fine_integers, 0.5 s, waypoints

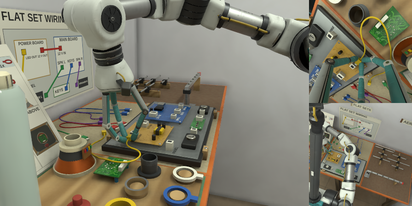R 572 157 784, -4 -28 -96, 96 25 -11, 9, tips 0 -14 201, 6 7 200, -7 7 200. Base. Camera 321 669 1042, 32 -90 -29, -94 -33 1
57170,15689,78350,18108,23686,-3693,912,0,-1365,20112,648,655,20028,-689,726,20036,0,0,0

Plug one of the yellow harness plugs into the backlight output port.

57182,15689,78344,18108,23685,-3691,0,0,-373,19854,301,-619,19648,61,-941,19464,0,8,0
